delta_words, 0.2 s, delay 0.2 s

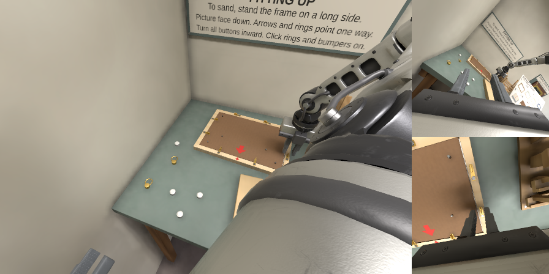R 289 493 413, 0 100 1, 92 1 -38, 19. L -191 388 71, 37 0 93, 78 -55 -31, 49. Base. Head -47 46. Camera 540, 0 72 70, 100 0 0

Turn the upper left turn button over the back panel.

R right 1 down 13 tipnear 1 close 19 L right 0 tipaway 0 B500500500
